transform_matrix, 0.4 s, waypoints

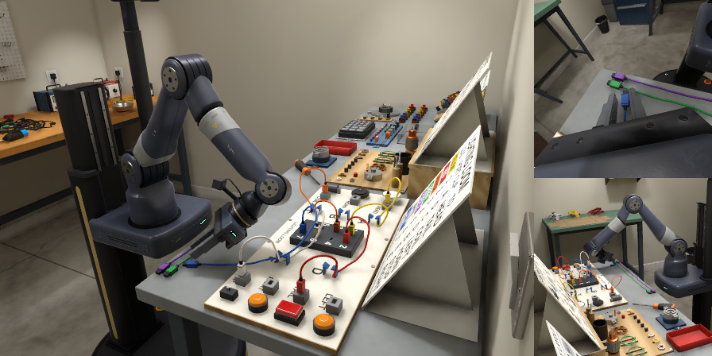R 396 -202 43, -67 -47 -57, -58 82 0, 23. Base. Camera 924 -781 511, -46 81 -37, 88 48 -6
matrix: -0.466 -0.575 -0.672 0.396 -0.328 0.818 -0.472 -0.202 0.821 0.000 -0.570 0.043; gripper: 0.023
base: 0.000 0.000 0.000

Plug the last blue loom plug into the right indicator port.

matrix: -0.524 -0.385 -0.759 0.393 -0.220 0.923 -0.316 -0.208 0.823 0.001 -0.569 0.021
